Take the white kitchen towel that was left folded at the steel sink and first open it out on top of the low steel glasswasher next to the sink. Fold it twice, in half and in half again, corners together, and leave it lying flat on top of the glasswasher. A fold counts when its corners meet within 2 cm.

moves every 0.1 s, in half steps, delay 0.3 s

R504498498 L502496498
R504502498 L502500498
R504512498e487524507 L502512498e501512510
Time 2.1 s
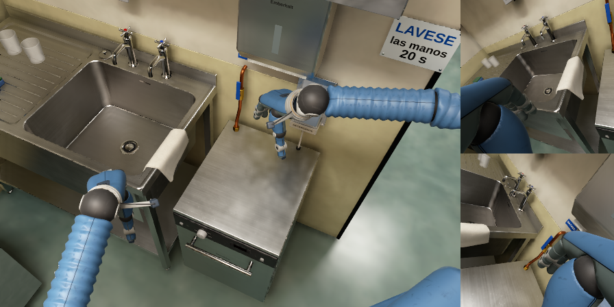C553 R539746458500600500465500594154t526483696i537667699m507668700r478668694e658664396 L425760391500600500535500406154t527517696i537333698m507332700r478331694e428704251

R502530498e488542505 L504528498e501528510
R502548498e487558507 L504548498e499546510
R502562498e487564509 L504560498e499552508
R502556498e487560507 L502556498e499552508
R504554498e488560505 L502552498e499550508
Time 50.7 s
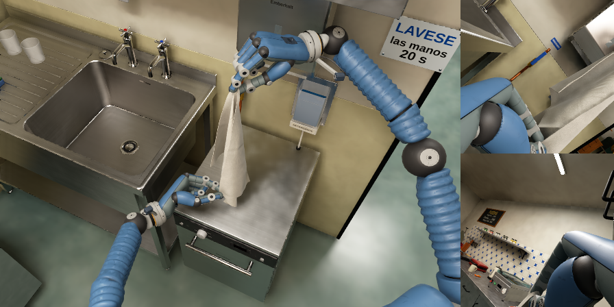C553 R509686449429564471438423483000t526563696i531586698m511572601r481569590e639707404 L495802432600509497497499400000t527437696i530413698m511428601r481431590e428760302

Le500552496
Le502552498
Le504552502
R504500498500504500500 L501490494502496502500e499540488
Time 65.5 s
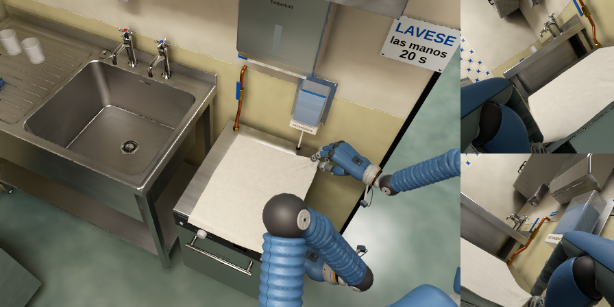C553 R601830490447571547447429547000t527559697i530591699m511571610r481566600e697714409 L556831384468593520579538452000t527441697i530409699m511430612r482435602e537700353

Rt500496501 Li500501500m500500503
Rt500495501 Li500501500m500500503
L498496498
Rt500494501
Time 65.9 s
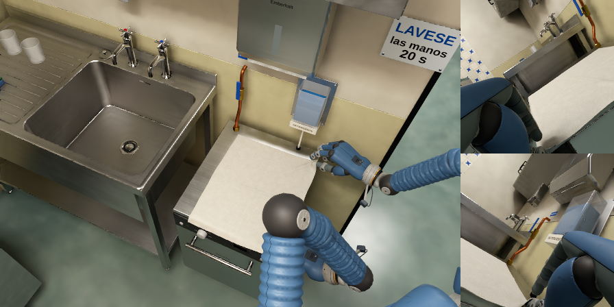C553 R601829490447570547447429547001t526556697i530596700m511570619r482565606e697714409 L556831384468593520579538452004t526446698i529403700m511429617r482436606e537700353

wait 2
R521498488t500491501i499503500 L500480498t500503500i500497500
R540496479t500488501i499505500 L498464500t500505500i499495500
R555494469500498500500t500486501i499506500 L494450501t500505500i499494500e471474482
R549490464500496500500t500496500i499505500 L484450505e460474480
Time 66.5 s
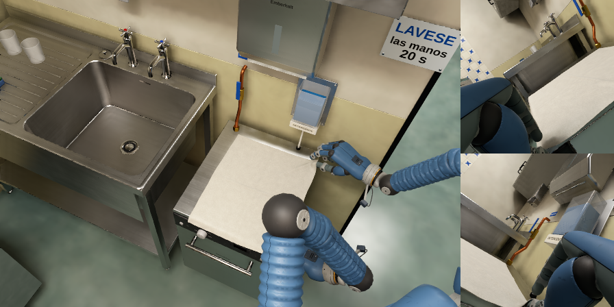C553 R602829490447570547447429547003t527555697i529597700m511570619r482565606e697714408 L556831384468593520579538451005t526447698i529404700m511430619r482436606e537700353

R522492450500492500500t500502500 L452462518500504500500t500503500i499497500e434476478
R495494435498486500500t500502500i500503500 L419474533500510498500t500503500i499497500e406478474
R473496421498482498500i500502500 L392484545498514498500e382480468
R465494417498478498500t500499500i500503500 L379486550500514498500t500503500i499496500e373482459
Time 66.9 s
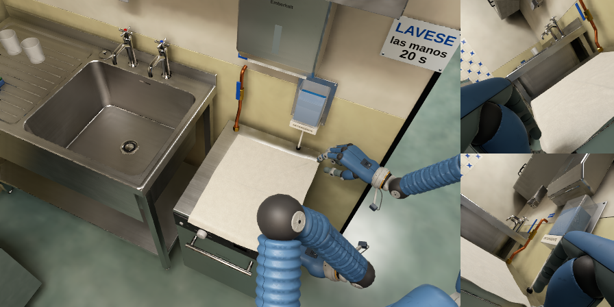C553 R610828484446570547446429546017t526544698i528603700m511570619r482565606e704712405 L553823386468593520579538451013t526452698i528398700m511429620r482436606e530694349

R461492414498478498500 L377486550500514500500e373488455
R461494412498476500500t500498500i499503500 L377484550502514500500t500503500i499497500
R461492412498476500500 L377484552502516500500i500498500
R461494414498476500500t500497500i499502500 L375486552502514500500t501503500i500497500
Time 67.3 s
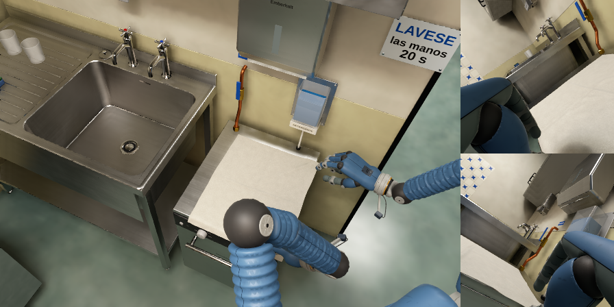C553 R606828472443571541442430540017t527545698i528605700m511570619r482565606e705710404 L536821394471593521575536445017t526455698i528395700m511429620r482436606e514691344

R461494414498478500500 L375486552502514500500e383506434
R459494414498478500500t500497500i500503500 L377486550502514500500t500503500i500497500
R459494412498478500500 L386488544504518500500
R459494416498480500500 L394490539506520501500t500501500
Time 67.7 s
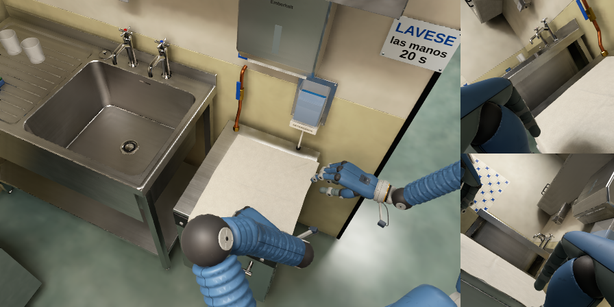C553 R599828457439572533436430533021t526542698i528607700m511570619r482565606e704708403 L516819403474594522570534437022t526458698i528392700m511429620r482436606e492689333

R461496418498482500500 L413496529510526501500i499500500
R460498422498484500500 L428502520514530503500i499500500
R460500424498486500500 L447508510516536503500
R460500428500490500500 L458512502518538504500
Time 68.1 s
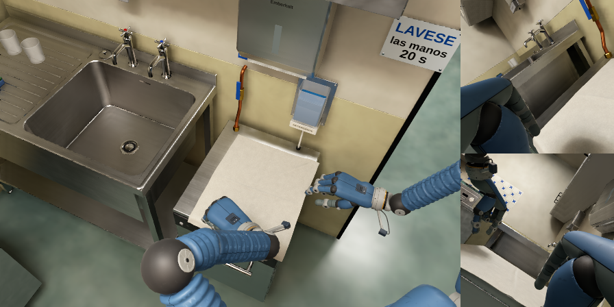C553 R591828441435572525432431525024t526540698i528610700m511570619r482565606e701706403 L495818412478594526561534429024t526460698i528390700m511429620r482436606e469692316

R467498439500492500500 L470512497516534501500
R476498452500494500500 L478510494512526501500
R481498462498494500500 L488510497510522499500e418578447
R483500464498494502500 L490508499508520501500e401614435
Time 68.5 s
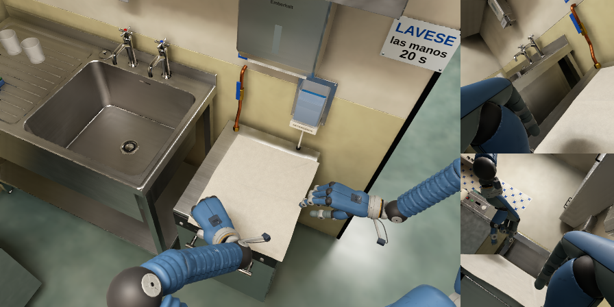C553 R585828430434572521431431521025t526540698i528610700m511570619r482565606e697706404 L487819415483591537546540421025t526460698i528390700m511429620r482436606e457697307

R484500471 L502510502506518499500e393646435
R488500477500496500500 L510510503506516497500e405658442
R492498481 L512506503506514497500e419658443
R493498483 L494500499506510499500e431658436
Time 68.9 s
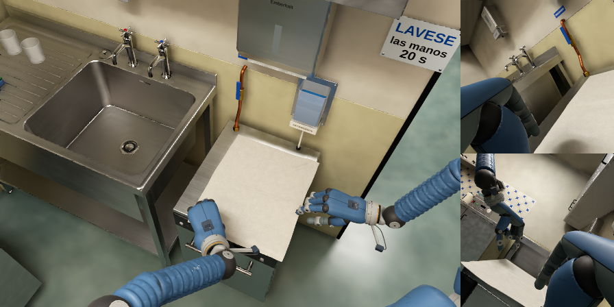C553 R581828422434572518430431519025t526540698i528610700m511570619r482565606e694706405 L485821415488589544533545417025t526460698i528390700m511429620r482436606e439715293

R493498483 L472494496506506501500e444652427
R493498483500498502500 L474496496506506499500e458638432
R493498485 L488498499506510499500e469620441
R493498485500496500500 L496502500506510499500e482610456
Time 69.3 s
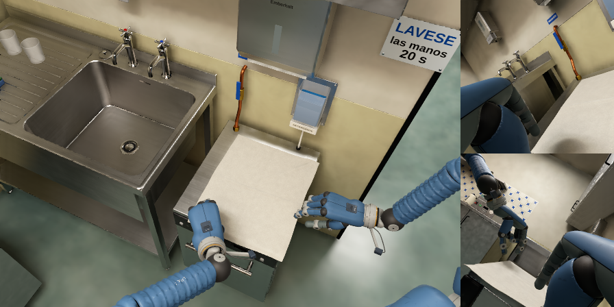C553 R579829419434573518430431519025t526540698i528610700m511570619r482565606e693706405 L486822416491589546528546416025t526460698i528390700m511429620r482436606e429734287

R493498485 L490500499508510499500i501500500e488598453
R493498483 L482498496508508501500e490588453
R494498479500498500500e491506507 L484500497508510501500e494578453
R492498479e493508509 L488500497508512501500i499500500e498570458
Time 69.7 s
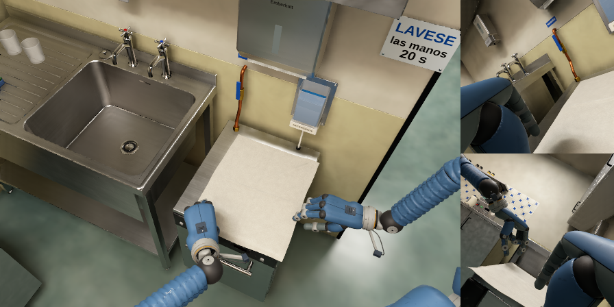C553 R577829417433573517429431517025t526540698i528610700m511570619r482565606e691707406 L483822416493588548523548415025t526460698i528390700m511429620r482436606e422759274

R490500477500498500500 L488504499508512499500e500560456
R490500477500496500500 L488502499508512499500e501548460
R490498477 L488502501506512499500e503538468
R490498477 L490502499506514501500e504530472
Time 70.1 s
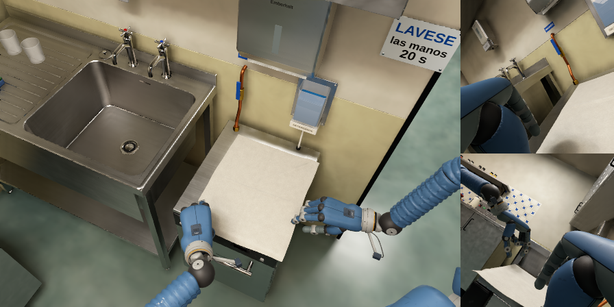C553 R576829414433573516429432517025t526540698i528610700m511570619r482565606e690707406 L481823416496586551518551416025t526460698i528390700m511429620r482436606e421769268

R483498464500496502500 L484504501510520501500e505524462
R474500448500494500500 L476508502514530503500e504514450
R466500433500492500500 L466512501516538501500e505506446
R462500429500490500500 L464514501516542501500
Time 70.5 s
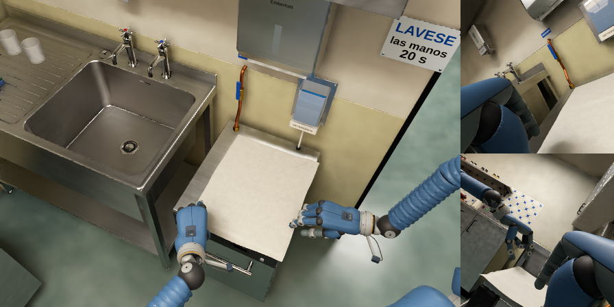C553 R573829409433573515429432515025t526540698i528610700m511570619r482565606e688707407 L479824416501584554510554416025t526460698i528390700m511429620r482436606e422776259

R468502433498492500500 L468514501514538499500
R473502443498492500500 L474510502514532501500
R478500452 L478506502512526501500
R480500456500494502500 L478504502510522501500
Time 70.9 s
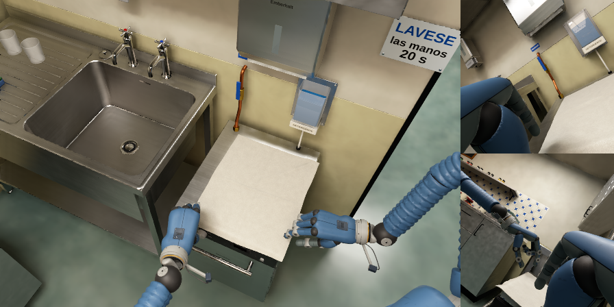C553 R567830397433573512428432512025t526540698i528610700m511570619r482565606e680709409 L473827417513579560489561421025t526460698i528390700m511430620r482436606e422776251

R479498458500494502500 L478504502508522501500
R481500460500494500500 L482506504508522501500e493468532
R481498462500494500500 L482506502508520501500
R488498471 L488504501504514502500
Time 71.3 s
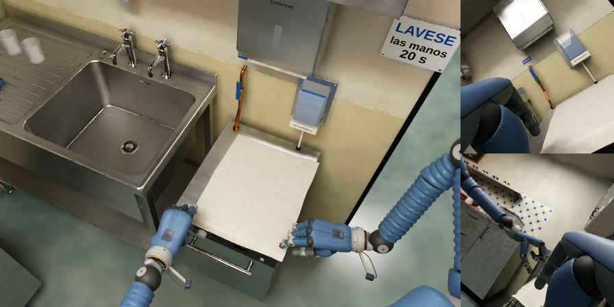C553 R563830389433573510427432510025t526540698i528610700m511570619r482565606e674710410 L470828418523575562477566429025t526460698i528390700m511430620r482436606e422773251

hold
hold
hold
R502498500
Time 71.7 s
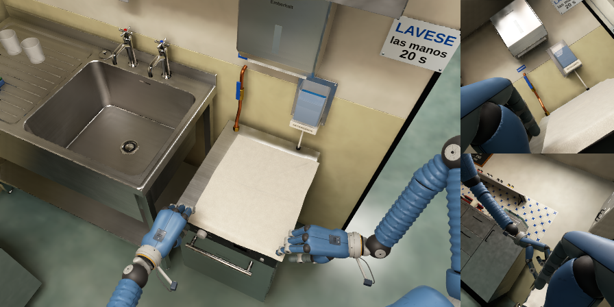C553 R560830384433574508427432508025t526540698i528610700m511570619r482565606e671710410 L467829418529573563470569434025t526460698i528390700m511430620r482436606e422770255

hold
hold
L504496500
R504498500
L506496501
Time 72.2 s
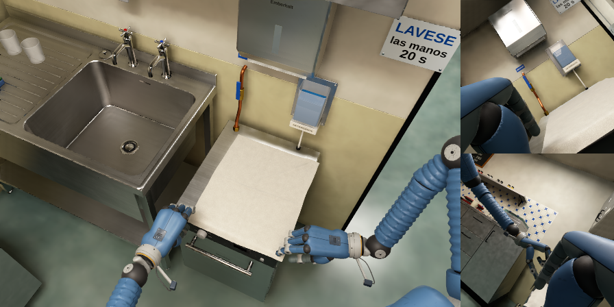C553 R560830384433573508427432508025t526540698i528610700m511570619r482565606e670711411 L467829418528573562470568433025t526460698i528390700m511430620r482436606e422769255

hold
hold
L502496498
hold
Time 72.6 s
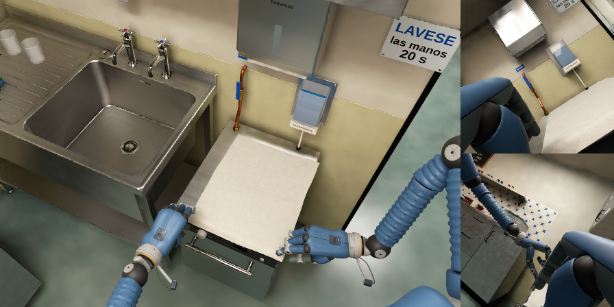C553 R560830384433573508427432508025t526540698i528610700m511570619r482565606e671711411 L467829418528573562470568433025t526460698i528390700m511430620r482436606e422770255

R502500500498500500500 L502498500t500502500i499497500
R500504502494502501500 L504506504
R498508504490502503500 L505512506502500498500t500504500i499496500
R496510504488504503500 L507516509e498506522
R496510504488504503500 L507516509t500505500i499496500
R496510502488504503500 L505516510
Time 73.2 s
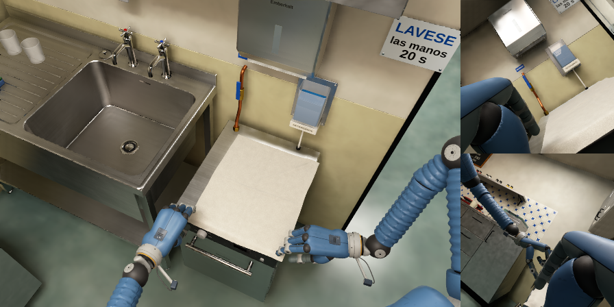C553 R560831384432573507427432510025t526540698i528610700m511570619r482565606e671711411 L468830419528573562470568433028t526462698i527388700m511429620r482436606e422770256

R496510504488504503500 L505518508t500505500i499495500
R496510504488504501500 L507518511502500500500
R492508503490502501500 L509514511e500510526
R486506503492502501500 L511512515e500506528
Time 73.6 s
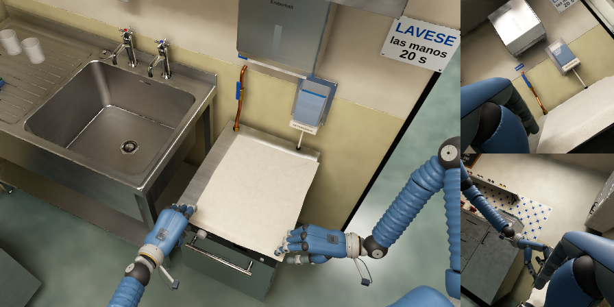C553 R558834385431572502429432518025t526540698i528610700m511570619r482565606e671717414 L469834421529572563470569434036t526468698i527383700m511430620r482436606e422771259

R480504502 L510512519
R474504502 L512512521
R476502500 L510510519
L509502513
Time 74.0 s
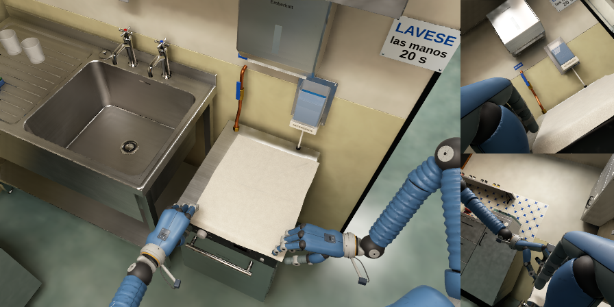C553 R556835386431572499430433522025t526540698i528610700m511570619r482565606e670719415 L470837423529572563470570435039t526470698i526381700m511430620r482436606e421773263

L504498504
hold
hold
hold
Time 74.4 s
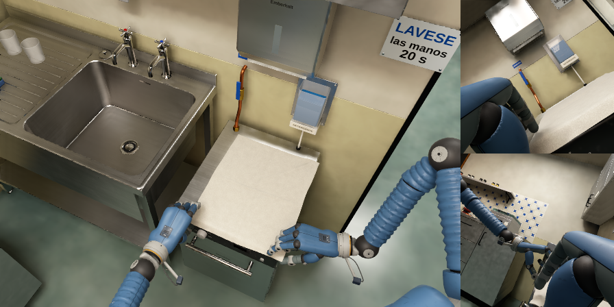C553 R552836386431572499429433523025t526540698i528610700m511570619r482565606e667720416 L471839426529572563470569434039t526470698i526381700m511430620r482436606e422774266

Rt500503500i499500500 L500494496t500496500i500503500
R502494500t501507499i500496499m500500498r500500498 L501492492t501492499i501506499m500501498r500500498
R504492498t500503500i500499500m499500500r500499500 L499488490m500501496r500499496
R504492498t500506499i500495499m500499498r500500498 L499488490t500493499i500506499m500500495r500499496
R504492498t500501500i500499501m500500501r500500501 L499488492t500496500m500500496r500499497
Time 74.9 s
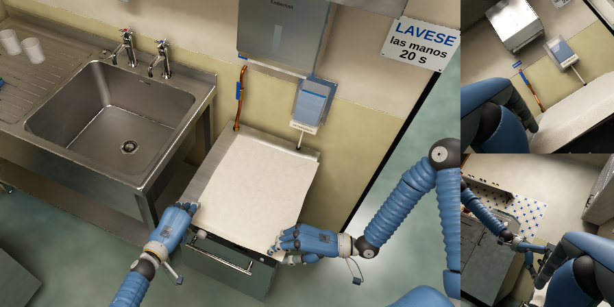C553 R553836386431572499430433523023t526541698i528610700m511570619r482565606e667720416 L471838426529572563470569434037t526469698i527382700m511430619r482436606e422774265

R504494498t500502500i500498501 L499488492t500496500i500503500m500500497r500500497
R506494499i500497501 L499488492t500496500i500504500m500500498
R506494499t500502500i500496499 L499488492t500500501i500499501m500500506r500501506
R506494499t500510498i501490497m500500497r500501497 L499490492t500499501i500502501m500500507
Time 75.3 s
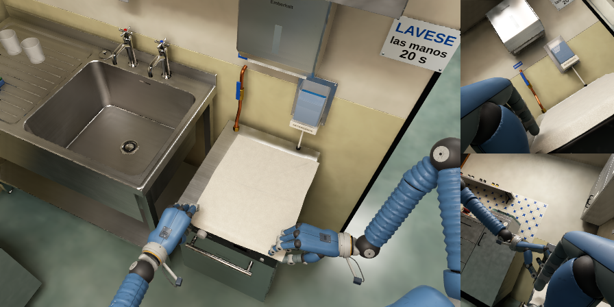C553 R553835386431572499430433523016t527546698i528607700m511570618r482564606e668719415 L470837424529572563470570434026t526461697i527389699m511430614r482434601e422773264

R506494499t499500500i500498500m500500501r500500501 L499488492t500498501i500503501
R506494499t500502500i500496500m500500499r500500499 L499490492t500496500i500505500
R506492499i500498500m500500498r500500497 L499488492t500495500i501506500
Rt501504499i501495499m500500495r500500495 Lt500495500i501506500
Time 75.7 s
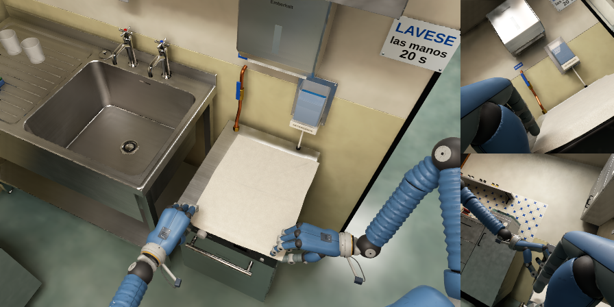C553 R554834386431572499430433523007t527552697i529599699m511570618r482565605e669719415 L470836423529572563470570435022t527458698i528391700m511431619r482436607e421772262

R504494498t500501501i500500501m500500503r500500502 L501490494t500496500i501506500
R504494498t500502501i500500501 L501490494t500496500i500505500
R506492499i500499501r500500504 L501490494t499496500i500506500
R506492499t500501500i500499500 L501490494t499495500
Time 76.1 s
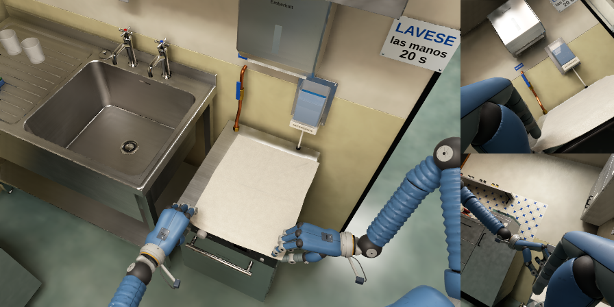C553 R554834386431572499430433522005t527553697i529596699m511570615r482565602e669718415 L469835422529572563470570435013t527453698i529397700m511430619r482435607e421771261

R506494499t500505499i501495499m500500498r500500499 L501492494t500495500i501505500
R506494499t499503500i500497500m499500500r500500501 L500492496t500495500
R506494499t500503499i500498499m500500499r500500499 L500492496t500497499i500504499r500500499
Rt501509498i501492498m500500496r500500496 L500492496t501491497i502511497m500500496r500500496
